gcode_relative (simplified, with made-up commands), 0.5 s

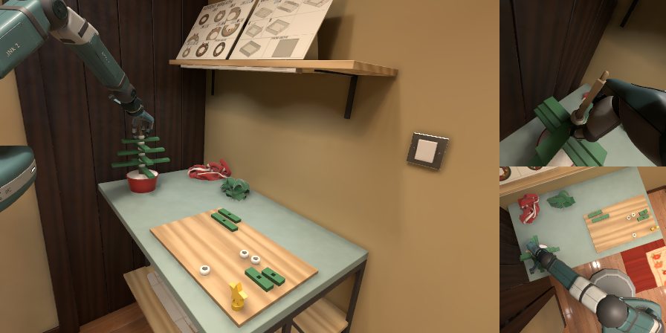R 397 601 251, -17 28 -94, 82 58 2, 23, tips 15 19 124, 15 73 126, 6 43 73. Base. Camera 413 -659 520, 35 88 -30, 93 -35 8

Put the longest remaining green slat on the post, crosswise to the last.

G91 G1 X29.9 Y-45.1 Z17.0 A-1.4 B0.5 C-3.6 S7.3
M100 (thumb) 0.5 6.7 -0.6
M100 (index) 0.0 -4.4 -1.1
M100 (middle) 0.1 0.5 -2.8
